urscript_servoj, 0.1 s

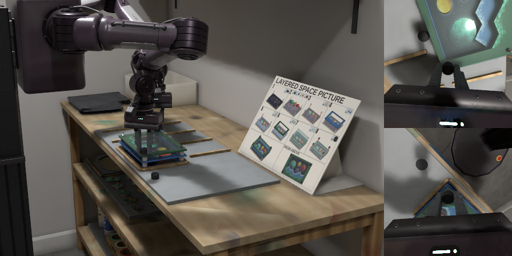R joints 88 34 -113 128 -72 -15 132, 302 -108 79, 0 0 -100, -76 64 0, 24. L joints 105 24 -129 107 -55 4 -122, 429 109 82, 0 0 -100, -93 37 0, 23. Torso joints 787. Base. Camera -223 -1583 609, 41 87 -28, 91 -42 0
servoj([1.5445, 0.5953, -1.9681, 2.2323, -1.2518, -0.2694, 2.2988]) # right
rq_move(200) # right
servoj([1.8359, 0.4115, -2.2529, 1.8629, -0.9576, 0.0726, -2.1308]) # left
rq_move(201) # left
set_torso([0.787])
set_base([0.000, 0.000, 0.0000])

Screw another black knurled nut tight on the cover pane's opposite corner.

servoj([1.5117, 0.6067, -1.9287, 2.2296, -1.2839, -0.2773, 2.7064]) # right
rq_move(176) # right
servoj([1.8818, 0.3821, -2.3063, 1.8730, -0.9058, 0.1013, -2.5192]) # left
rq_move(177) # left
set_base([0.000, 0.000, -0.0004])
